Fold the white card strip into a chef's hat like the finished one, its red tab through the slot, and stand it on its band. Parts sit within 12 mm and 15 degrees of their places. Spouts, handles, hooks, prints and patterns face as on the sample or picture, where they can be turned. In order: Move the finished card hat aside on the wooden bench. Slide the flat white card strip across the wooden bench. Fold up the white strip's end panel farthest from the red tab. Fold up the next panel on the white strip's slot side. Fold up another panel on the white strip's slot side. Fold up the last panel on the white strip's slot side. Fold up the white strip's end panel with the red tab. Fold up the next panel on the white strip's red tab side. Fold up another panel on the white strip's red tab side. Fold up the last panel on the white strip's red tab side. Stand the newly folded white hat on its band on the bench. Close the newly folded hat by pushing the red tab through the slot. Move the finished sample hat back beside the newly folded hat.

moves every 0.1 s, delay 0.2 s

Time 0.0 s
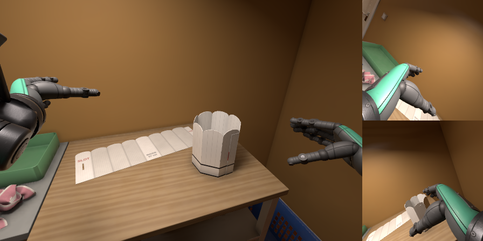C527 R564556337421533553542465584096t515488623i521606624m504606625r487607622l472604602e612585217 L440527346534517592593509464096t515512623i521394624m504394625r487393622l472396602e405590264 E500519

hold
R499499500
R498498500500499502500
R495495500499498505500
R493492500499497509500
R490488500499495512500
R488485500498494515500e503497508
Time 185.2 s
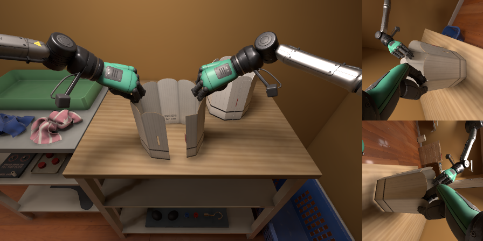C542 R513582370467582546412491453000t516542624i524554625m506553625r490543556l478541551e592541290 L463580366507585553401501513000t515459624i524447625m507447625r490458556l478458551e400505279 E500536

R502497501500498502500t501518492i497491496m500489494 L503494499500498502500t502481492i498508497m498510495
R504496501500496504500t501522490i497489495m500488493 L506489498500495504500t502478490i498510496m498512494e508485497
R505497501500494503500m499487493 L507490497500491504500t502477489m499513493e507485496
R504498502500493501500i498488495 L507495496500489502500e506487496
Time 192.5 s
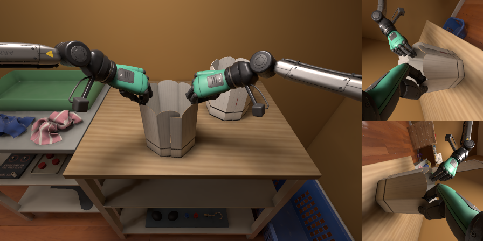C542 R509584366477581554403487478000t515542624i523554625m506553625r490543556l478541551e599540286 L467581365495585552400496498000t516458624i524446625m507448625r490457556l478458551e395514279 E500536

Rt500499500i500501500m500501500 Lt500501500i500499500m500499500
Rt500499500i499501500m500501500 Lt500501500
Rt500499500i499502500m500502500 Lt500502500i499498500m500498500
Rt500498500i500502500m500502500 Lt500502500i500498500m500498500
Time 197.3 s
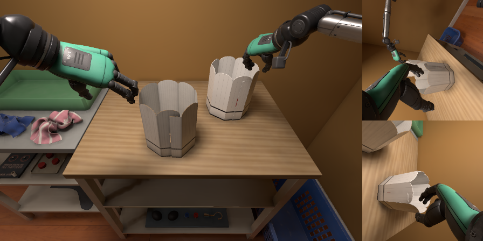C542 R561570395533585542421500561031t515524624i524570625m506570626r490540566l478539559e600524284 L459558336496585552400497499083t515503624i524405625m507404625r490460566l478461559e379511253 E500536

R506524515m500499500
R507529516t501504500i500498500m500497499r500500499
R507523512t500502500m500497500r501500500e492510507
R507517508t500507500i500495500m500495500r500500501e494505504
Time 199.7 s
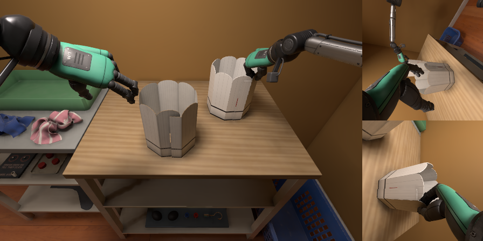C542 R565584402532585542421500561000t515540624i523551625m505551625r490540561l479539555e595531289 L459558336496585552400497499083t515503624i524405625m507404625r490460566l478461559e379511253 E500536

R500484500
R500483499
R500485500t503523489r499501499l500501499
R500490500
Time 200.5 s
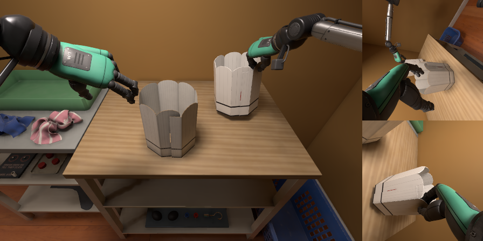C542 R565575402533585542421500561000t515540623i523551625m505551625r490541557l478541552e595528289 L459558336496585552400497499083t515503624i524405625m507404625r490460566l478461559e379511253 E500536

R504500490501499501500
R508501480502497503500
R513502468503495505500e535502472
R516502460503494505500e539501462
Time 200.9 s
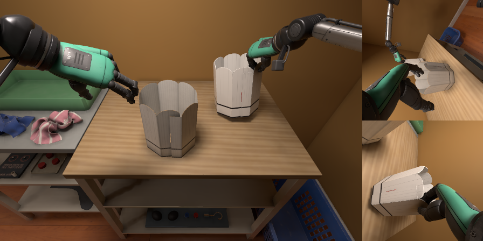C542 R565575400532585542421500561000t515540624i524550625m505551625r490542556l478542551e597528287 L459558336496585552400497499083t515503624i524405625m507404625r490460566l478461559e379511253 E500536

R517502457503494506500
R516503457503494506500
R517503457503494506500
R516504459502494505500
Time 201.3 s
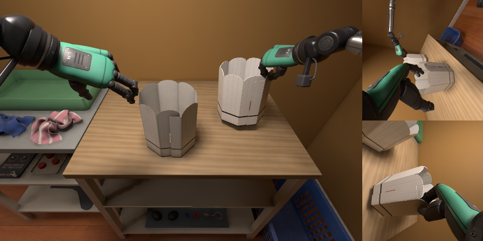C542 R571575386523584548417491554000t515540624i524550625m505551625r490542556l478542551e612529273 L459558336496585552400497499083t515503624i524405625m507404625r490460566l478461559e378511253 E500536

R510509474501496504500
R504516490
R500516500
R500513501
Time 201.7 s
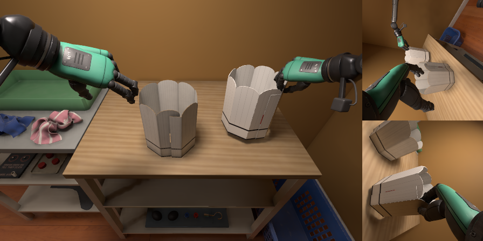C542 R577577371513584553414483548000t515540624i524550625m505551625r490542556l478542551e621533257 L459558336496585552400497499083t515503624i524405625m507404625r490460566l478461559e378511253 E500536

R500510500
R500507499
hold
hold
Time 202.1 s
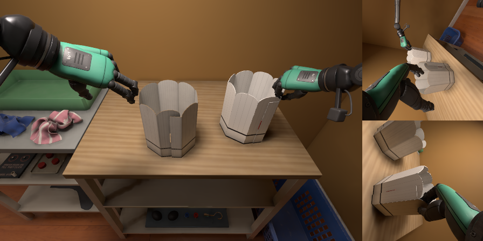C542 R577583370512584553414483548000t515540624i524550625m505551625r490542556l478542551e622535256 L459558336496585552400497499083t515503624i524405625m507404625r490460566l478461559e379511253 E500536

hold
Rt502518493i498491496m500491495r500501500
Rt501506498i499497499m500497499
Rt500499500i500501500m500501500r500499500
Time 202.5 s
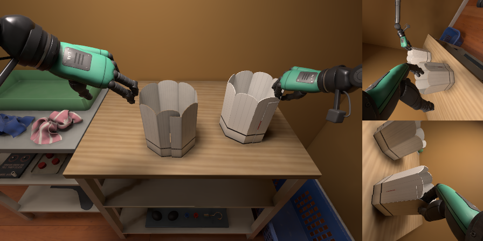C542 R577583371512584553414482548000t514540624i524550625m505551625r490542556l478542551e622535257 L459558336496585552400497499083t515503624i524405625m507404625r490460566l478461559e379511253 E500536

Rt500499500i500501500r500499500
Rt500498500i500502500m500502500
R501502500500500499500t500498500i500502500m500502500
Rt501495500i501507500m500507500r500500501l500499501
R500499500t501489500i500514500m501512500r500498503
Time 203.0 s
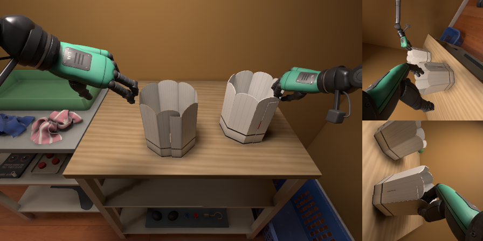C542 R577584370512584553414483548000t514537624i524552625m504553625r490542556l478542551e621535257 L459558336496585552400497499083t515503624i524405625m507404625r490460566l478461559e379511253 E500536

Rt501491500m501511500r500499506l501498505
Rm501507500l501499503
Rm501503500r500500503l501499506
Rr500500502l500499504
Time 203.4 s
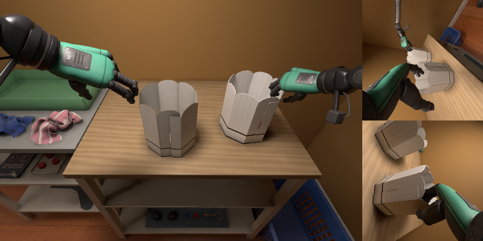C542 R577584370513584553414483548021t515529624i524564625m505564625r490540559l478541553e621535257 L459558336496585552400497499083t515503624i524405625m507404625r490460566l478461559e379511253 E500536

Rt500498501i500502500m501503500r500500502l500499504
R499497498t500497501i500503500m500503500r500500502
R499494496m500503500r500500502
R498488493r500500502
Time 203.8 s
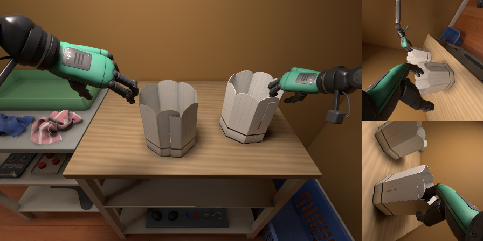C542 R577584370513584553414483548026t515526624i524567625m506567625r490540563l478539559e621535257 L459558336496585552400497499083t515503624i524405625m507404625r490460566l478461559e379511253 E500536

R498483489t500498500i500501500m500502500
R496477485500500501500t500497500i500503500m500503500
R496472482t500498500i500501500m500501500
R495466476t500494500i500506500m500506500
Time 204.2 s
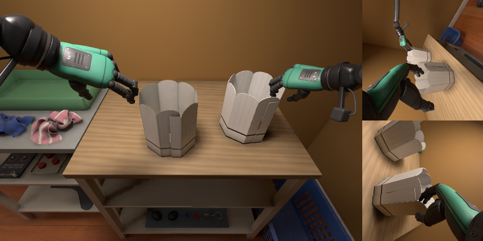C542 R576579368513584553414483548031t515524625i524570625m506570625r490540566l478539560e622534254 L459558336496585552400497499083t515503624i524405625m507404625r490460566l478461559e379511253 E500536

R498465469t500489500i500511500m500511500
R508473460t500484500i500516500m500516500
R518485456t500482500i500517500m500517500
R522494463t500485500i500514500m500514500
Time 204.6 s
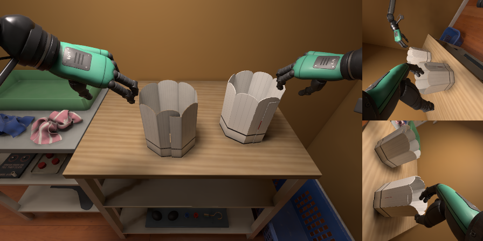C542 R575566358513584553414483548044t515518625i524577626m506577625r490540566l478539560e625533245 L459558336496585552400497499083t515503624i524405625m507404625r490460566l478461559e379511253 E500536

R519498474m500508500
R510500487
R503501496
hold
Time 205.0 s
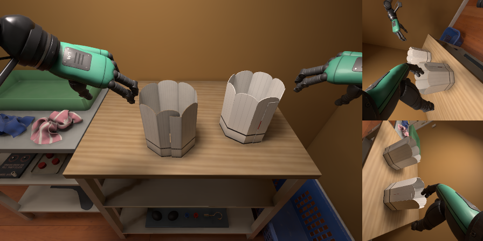C542 R582562343513583554414483548082t515498625i524595626m506595626r490540566l478539560e627535229 L459558336496585552400497499083t515503624i524405625m507404625r490460566l478461559e378511253 E500536

hold
hold
hold
R501500499
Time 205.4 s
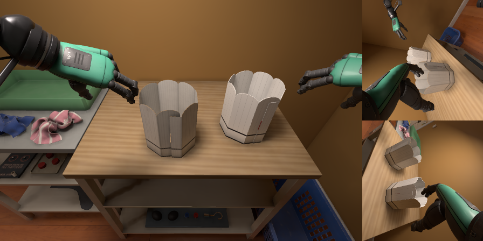C542 R583562342513584553414483548084t515497625i524596626m506596626r490540566l478539560e627536228 L459558336496585552400497499083t515503624i524405625m507404625r490460566l478461559e379511253 E500536

hold
hold
R500499500
hold
hold
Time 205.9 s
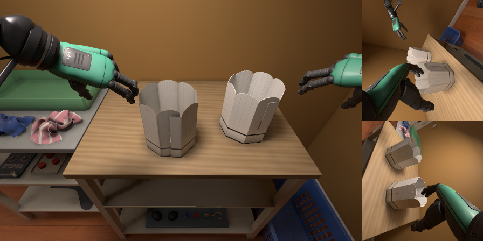C542 R583562341513584553414483548084t515497625i524596626m506596626r490540566l478539560e627536228 L459558336496585552400497499083t515503624i524405625m507404625r490460566l478461559e379511253 E500536

hold
hold
hold
hold
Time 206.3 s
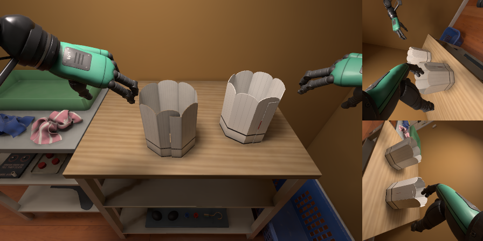C542 R583562341513584553414483548084t515497625i524596626m506596626r490540566l478539560e627536228 L459558336496585552400497499083t515503624i524405625m507404625r490460566l478461559e379511253 E500536

hold
hold
hold
hold
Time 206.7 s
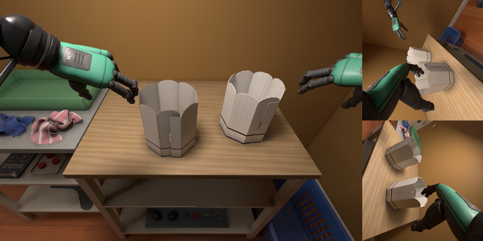C542 R583562341513584553414483548084t515497625i524596626m506596626r490540566l478539560e627536228 L459558336496585552400497499083t515503624i524405625m507404625r490460566l478461559e379511253 E500536

done
